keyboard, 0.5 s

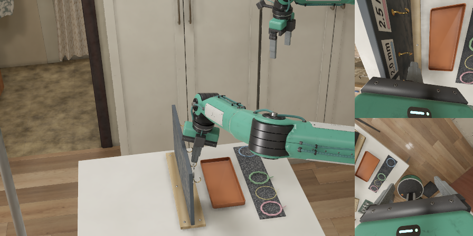R 324 930 1900, 0 100 0, 54 0 84, 110. L 6 1133 1537, -21 98 2, 97 22 -11, 0. Camera 2133, -2 54 84, 100 4 0

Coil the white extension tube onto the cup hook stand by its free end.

L> d1 r1 w1 z13
